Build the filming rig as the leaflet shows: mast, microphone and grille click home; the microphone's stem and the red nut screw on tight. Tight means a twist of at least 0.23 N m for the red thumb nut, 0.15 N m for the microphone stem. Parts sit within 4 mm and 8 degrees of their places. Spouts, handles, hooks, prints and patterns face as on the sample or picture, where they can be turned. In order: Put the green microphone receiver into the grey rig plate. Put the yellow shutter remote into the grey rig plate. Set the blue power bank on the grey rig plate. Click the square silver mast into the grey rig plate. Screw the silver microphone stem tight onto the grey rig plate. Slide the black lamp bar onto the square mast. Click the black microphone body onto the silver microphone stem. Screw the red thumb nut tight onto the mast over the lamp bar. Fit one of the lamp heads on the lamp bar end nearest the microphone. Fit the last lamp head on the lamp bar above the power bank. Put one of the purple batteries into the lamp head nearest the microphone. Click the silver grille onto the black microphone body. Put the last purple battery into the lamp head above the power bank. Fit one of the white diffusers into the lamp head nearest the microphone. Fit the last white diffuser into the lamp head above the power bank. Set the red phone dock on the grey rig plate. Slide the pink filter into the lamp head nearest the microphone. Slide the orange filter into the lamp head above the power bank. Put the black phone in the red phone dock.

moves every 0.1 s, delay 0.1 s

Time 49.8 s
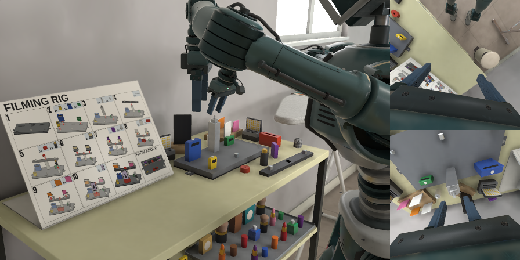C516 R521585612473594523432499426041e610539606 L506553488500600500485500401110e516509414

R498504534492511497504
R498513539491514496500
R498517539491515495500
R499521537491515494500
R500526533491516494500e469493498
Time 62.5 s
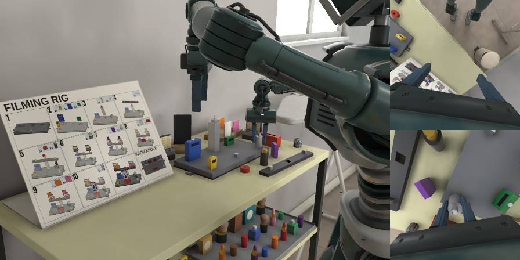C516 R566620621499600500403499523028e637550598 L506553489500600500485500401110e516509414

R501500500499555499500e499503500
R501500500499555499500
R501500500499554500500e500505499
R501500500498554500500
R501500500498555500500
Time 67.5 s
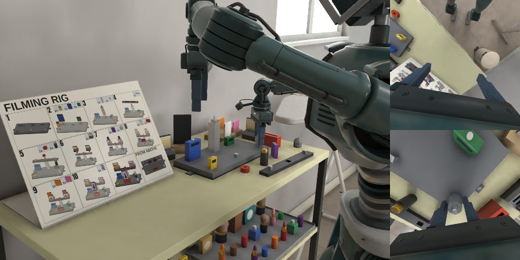C516 R566620621499600499465501594036e636550598 L506553489500600500485500401110e516509414

R500500500500445501500
R500500500500445501500e500500500
R500500500501446500500
R500500500501446500500e500500500
R500500500501445500500
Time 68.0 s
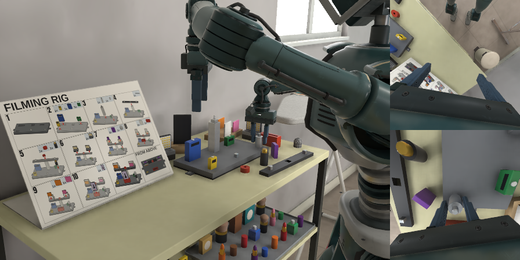C516 R566620621499600500403499523036e636550598 L506553489500600500485500401110e516509414

R500500500500449500500
R500500500500467500500
R500500500
hold
R500500500500500500485
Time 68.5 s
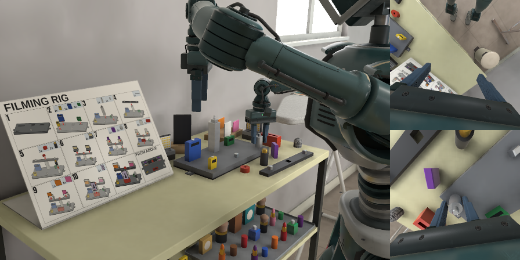C516 R566620621499600499406499465036e636548599 L506553489500600500485500401110e516509414

hold
R500500500
hold
R500500500500504500500e501504499
R500500500500522500500e501505499
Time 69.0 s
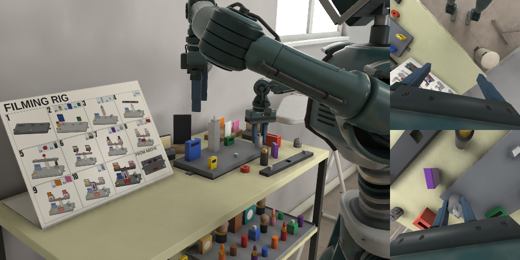C516 R566620621499600499406499465028e636549599 L506553489500600500485500401110e516509414

R501500500500542500500
R501500500499552500504e501503499
R501500500499554500500
R501500500499555500500e501503499
R500500500499554500500
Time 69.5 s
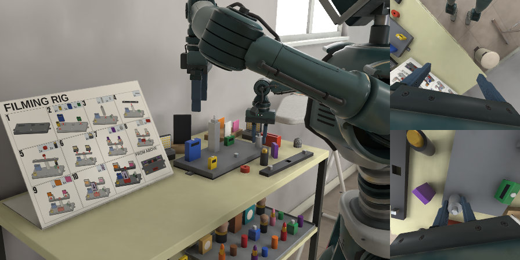C516 R566620621499600500409499542028e636550598 L506553489500600500485500401110e516509414

R500500500499554500500e501504499
R501500500499555500500
R501500500499555500500e501504499
R501500500499555500500
R500500500499554501500e501503499
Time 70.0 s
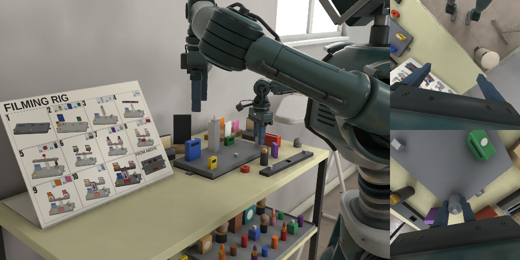C516 R566620621500600500484500599028e636551598 L506553489500600500485500401110e516509414

R500500500499554501500e502505498
R500500500498555501500
R500500500499555501500e502505498
R500500500499554501500
R500500500499554501500e502505498
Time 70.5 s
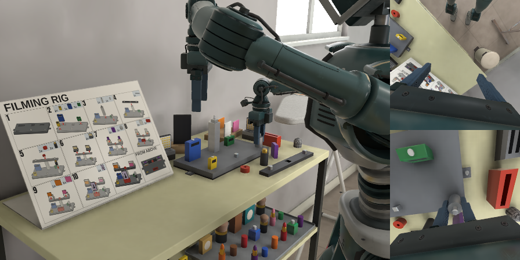C516 R566620621500600500566500575028e636553598 L506553489500600500485500401110e516509414

R500500500499555501500
R500500500499555501500e502506498
R500500500499554502500
R500500500499554501500e503507497
R500500500499555501500
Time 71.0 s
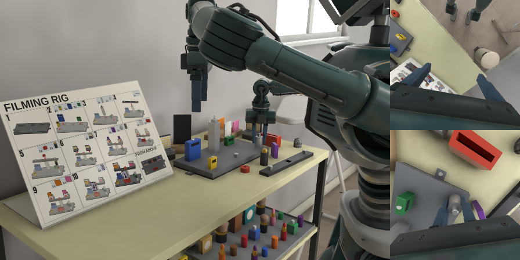C516 R566620621500600500599500487028e636554597 L506553489500600500485500401110e516509414

R500500500500555501500e503507497
R500500500500554501500
R500500500500554501500e503507497
R500500500500554501500
R500500500500551501500e502507497
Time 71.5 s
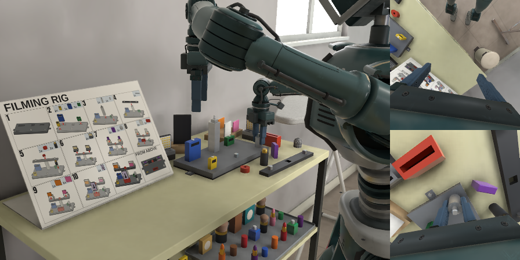C516 R566620621500600499536499407028e637557597 L506553489500600500485500401110e516509414

R500500500500533501500
R500500500500513501500
hold
hold
R500500500500500501510
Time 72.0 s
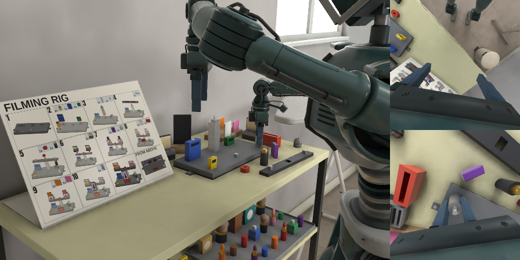C516 R566620621500600499497499400028e637559596 L506553489500600500485500401110e516509414

R500500500500500501508
hold
hold
R500500500500496500500
R500500500501478500500e500500500
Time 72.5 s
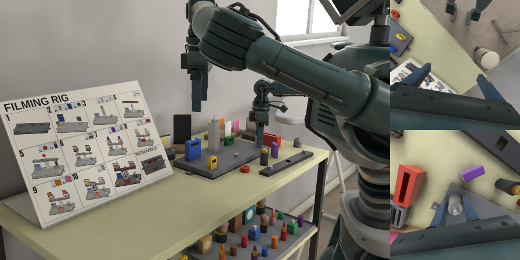C516 R566620621499600499497499400036e637559596 L506553489500600500485500401110e516509414

R500500500501458500500
R500500500500448500500e501495501
R500500500500446500500
R500500500500445500500e500496501
R500500500501445501500
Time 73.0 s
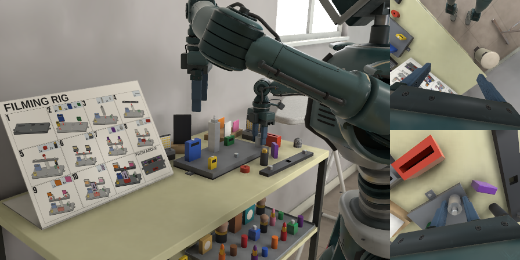C516 R566621621499600499569500427036e637556597 L506553489500600500485500401110e516509414

R500500500501446501500e500496501
R500500500501446500500e500496501
R499500500500445500500
R500500500500445500500e499496501
R500500500501446500500
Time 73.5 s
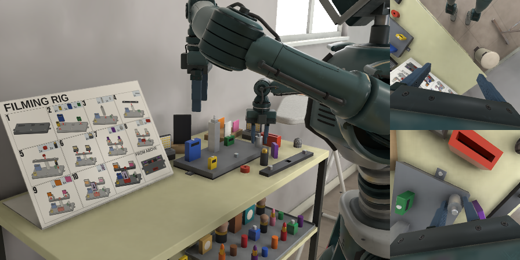C516 R566621621499600499599501517036e637554597 L506553489500600500485500401110e516509414

R500500500501446501500e501498500
R500500500500446500500
R500500500500446500500e501499500
R500500500500445500500
R500500500500445500500e501498500
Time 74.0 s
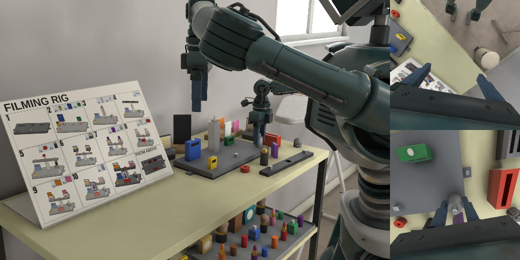C516 R566621621499600499541501591036e636552598 L506553489500600500485500401110e516509414

R500500500501446501500
R500500500501446501500e501497500
R500500500500445500500e501498500
R500500501500445500500
R500500501501446500500e498499501
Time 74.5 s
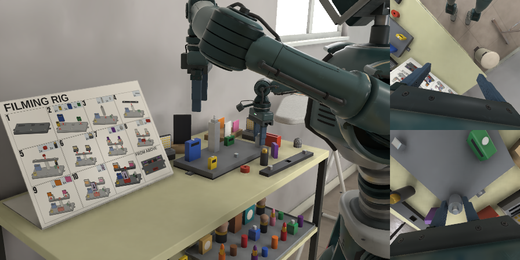C516 R566621621499600499447500585036e636551598 L506553489500600500485500401110e516509414

R500500500501446500500
R500500499500445500500e501498500
R500500500500445500500
R500500500500446500500e500500500
R500500500500449500500
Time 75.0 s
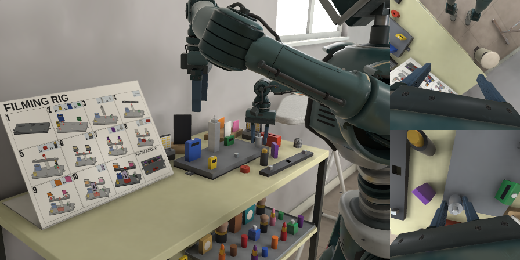C516 R566621621499600499401499513036e636549598 L506553489500600500485500401110e516509414

R500500500500467500500
hold
R500500500500498500500
R500500500500500500486
hold
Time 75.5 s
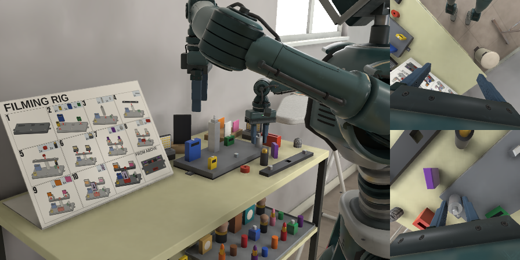C516 R566621621499600499406499465036e636549599 L506553489500600500485500401110e516509414

hold
hold
R501500500500504500500
R501500500500522500493
R501500500500541500500e501503499
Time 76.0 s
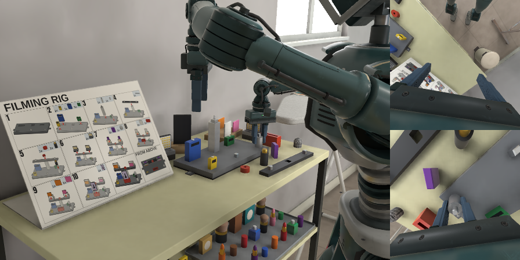C516 R566621621499600499405499470028e636549599 L506553489500600500485500401110e516509414

R500500500500552500504
R500500500499554500500e501504499
R500500500499555500500
R501500500499555500500e501504499
R500500500499555500500
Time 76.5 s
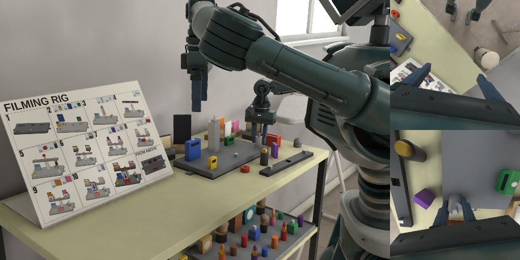C516 R566621621499600500419500559028e636550598 L506553489500600500485500401110e516509414

R500500500499554500500e501504499
R500500500499554500500
R500500500499555500500e501503499
R500500500499555500500
R500500500499555500500e500505499
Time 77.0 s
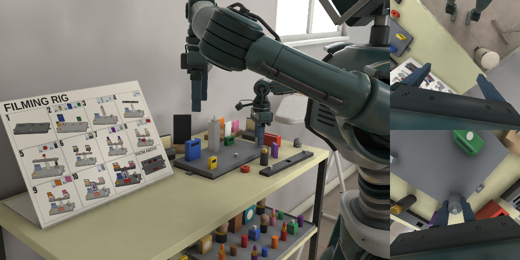C516 R566621621499600500504500600028e636551598 L506553489500600500485500401110e516509414

R500500500499554501500
R500500500499554501500e502506498
R500500500499554501500
R500500500499555501500e502505498
R500500500499555501500
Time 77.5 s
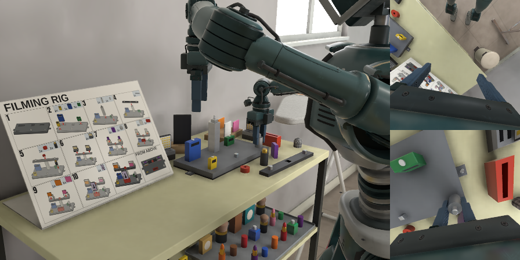C516 R566621621500600500585500553028e636553598 L506553489500600500485500401110e516509414

R500500500499555501500e502506498
R500500500499555501500
R500500500499554501500e503507497
R500500500499554501500
R500500500499555501500e503507497
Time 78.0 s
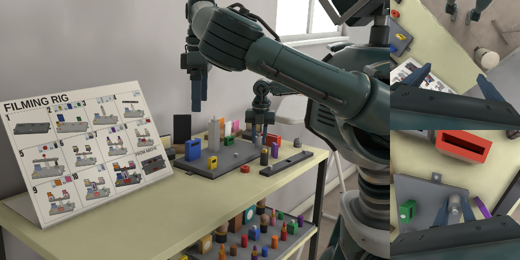C516 R566621621500600500591500459028e636555597 L506553489500600500485500401110e516509414

R500500500500555501500
R500500500500554501500e502508497
R500500500500554501500
R500501500500551501500e502507497
R500500500500533501500
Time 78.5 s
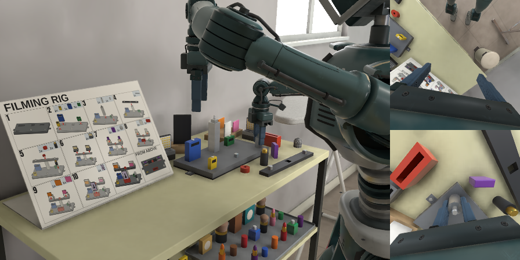C516 R566621621500600499517499401028e636558597 L506553489500600500485500401110e516509414

R501500500500513501500
hold
hold
R500500500500499501510
R500500500500499501508
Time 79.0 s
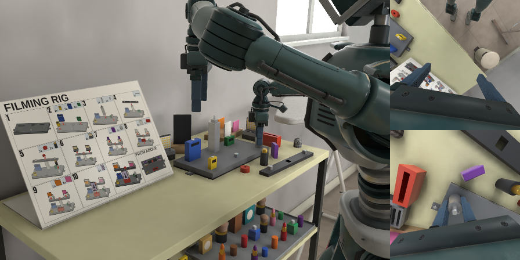C516 R566621621500600499497499400028e636558596 L506553489500600500485500401110e516509414

hold
hold
R500500500500497500500
R500500500500481500500
R500500500500463501500e502497500
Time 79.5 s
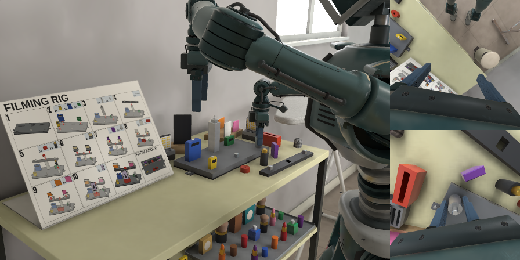C516 R566621621499600499499499400036e637558596 L506553489500600500485500401110e516509414

R500500500501453501500
R500500500501451500500e500497501
R499500500501451500500
R500500500500455500500e501498500
R500500500500471500500
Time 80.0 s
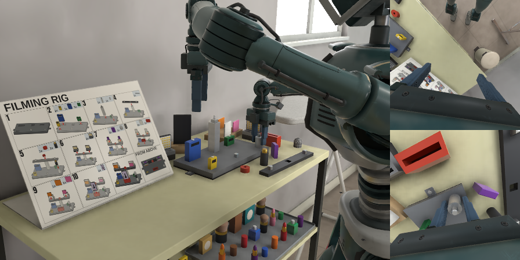C516 R566621621499600500575500434036e637556597 L506553489500600500485500401110e516509414

hold
hold
R500500500500500500485
hold
hold
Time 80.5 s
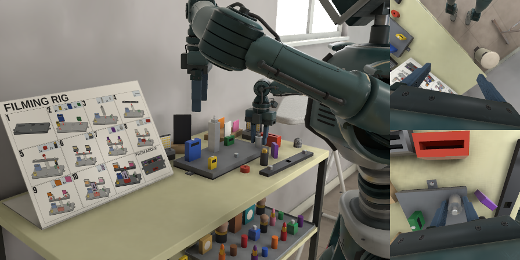C516 R566621621499600499585500448033e637556597 L506553489500600500485500401110e516509414

hold
R500500500500504500500
R500500500500520500500
R500500500500537500504e500504499
R500500500500546500500
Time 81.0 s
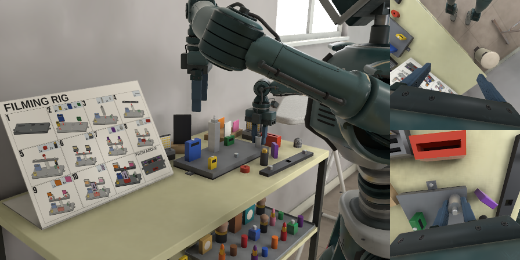C516 R566621621499600499574500433028e637556597 L506553489500600500485500401110e516509414

R501500500499548500500e501506498
R501500500499548500500
R500500500499545500500e500507498
R500500500499529500500
R500500500499512500500
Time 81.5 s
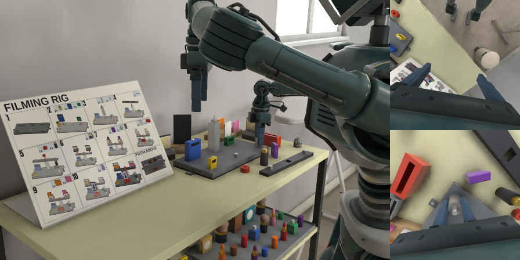C516 R566621621499600500502500400028e637559596 L506553489500600500485500401110e516509414

hold
hold
R501500500499500500510
R501500500499500500508
hold
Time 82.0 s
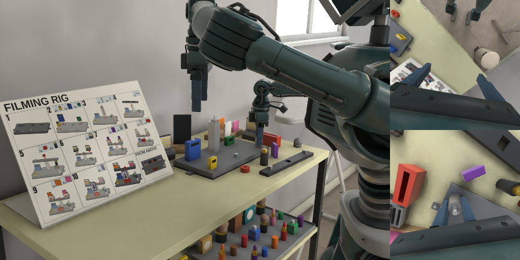C516 R566621621499600500498500400034e637559596 L506553489500600500485500401110e516509414

hold
R499500499500497500500
R499500499500481500500
R500500500500463500500e500496501
R500500501500453500500
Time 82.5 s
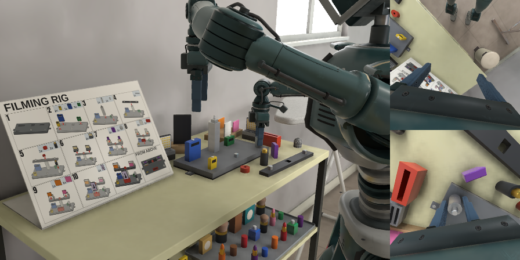C516 R566621621499600499515499401036e637558596 L506553489500600500485500401110e516509414

R500500500501452501500e500496501
R500500500501452501500
R500499500500455500500e501499500
R500500500500471500500
hold
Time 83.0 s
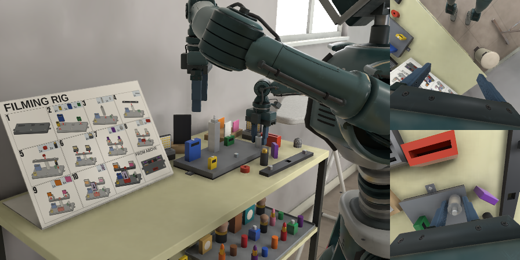C516 R566621621499600499583500444036e637556597 L506553489500600500485500401110e516509414

R500500500500498500500
R500500500500500500486
R500500500
hold
hold
